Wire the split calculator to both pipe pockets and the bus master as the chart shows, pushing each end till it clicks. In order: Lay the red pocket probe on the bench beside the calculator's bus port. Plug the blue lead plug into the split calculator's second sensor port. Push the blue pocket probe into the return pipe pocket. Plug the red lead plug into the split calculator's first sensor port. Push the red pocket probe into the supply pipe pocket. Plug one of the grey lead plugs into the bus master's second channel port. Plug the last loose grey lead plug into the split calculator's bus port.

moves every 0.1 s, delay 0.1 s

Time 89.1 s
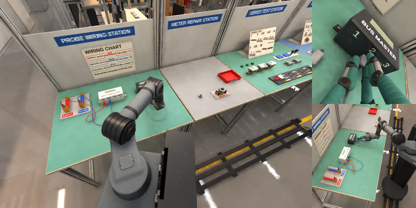C550 R484702456468541585486409539018e498616376

hold
hold
R497500507
R496500510
R495500512
R495501512
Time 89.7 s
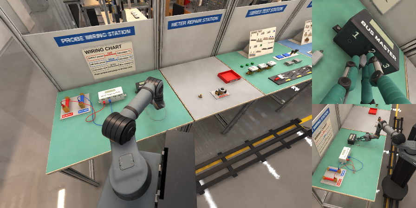C550 R484702457468542585486409539018e498616377

R496501511
hold
R497501507
R498500503
R499500501
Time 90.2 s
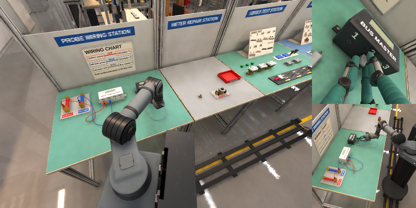C550 R484702457468542585486409540018e498616377

R500500499
hold
hold
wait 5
R500500501
R499500504
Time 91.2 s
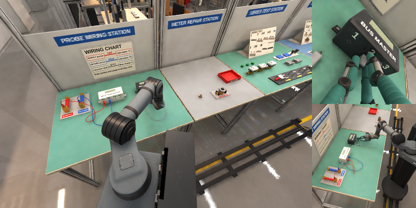C550 R484702456468541585486409539018e498616376

R498500507
R496500509
R495501512
R495501514
R494501514
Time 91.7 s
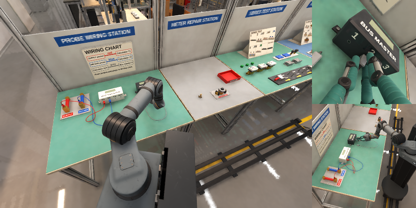C550 R484702458468542585486409540018e497616378

R495501513
R497500508
R499500502
R500500500
R501500498
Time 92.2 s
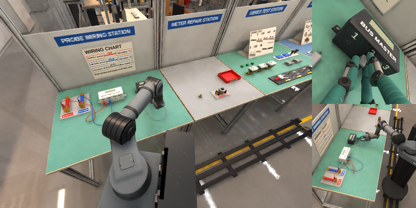C550 R484702457468542585486409540018e498616376

R501500498
hold
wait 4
R500500500
R499500502
R498500504
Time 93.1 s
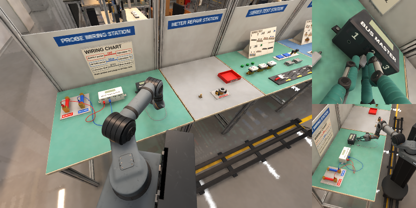C550 R484702457468541585486409539018e498616376

R497500507
R497500509
R496500511
R495500514
R494500515
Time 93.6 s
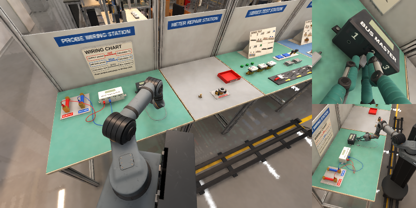C550 R484702458468542585486409540018e497616378

R494500516
R494500514
R497500508
R499500501
R501500498
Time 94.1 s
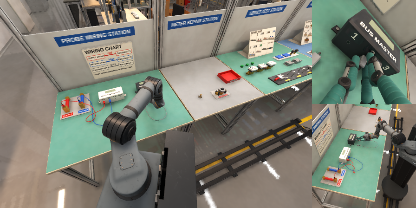C550 R484702458468543585486410540018e497616377

R501500496
hold
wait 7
R502500496
hold
hold
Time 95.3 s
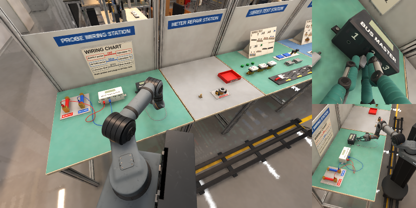C550 R484702457468541586486409538018e498617376

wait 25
R502500496499500500515
R502500496499500500505
hold
hold
R500496498500500500511
